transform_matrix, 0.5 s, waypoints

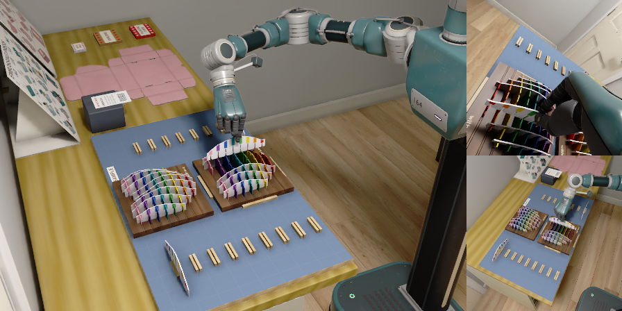R 508 -228 132, 0 7 -100, 11 99 7, 0, tips 15 38 124, 17 50 125, 6 45 62, -10 43 56, -22 42 51. Camera 956 889 947, -29 -75 -59, -93 37 -1
matrix: -0.994 0.105 0.000 0.508 0.105 0.992 0.072 -0.228 0.008 0.071 -0.997 0.132; gripper: 0.000; thumb: 0.015 0.038 0.124; index: 0.017 0.050 0.125; middle: 0.006 0.045 0.062; ring: -0.010 0.043 0.056; little: -0.022 0.042 0.051

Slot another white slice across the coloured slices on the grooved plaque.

matrix: -0.994 0.107 0.000 0.509 0.107 0.992 0.072 -0.227 0.008 0.072 -0.997 0.127; thumb: 0.016 0.047 0.121; index: 0.018 0.046 0.123; middle: 0.006 0.045 0.063; ring: -0.010 0.043 0.055; little: -0.021 0.041 0.051
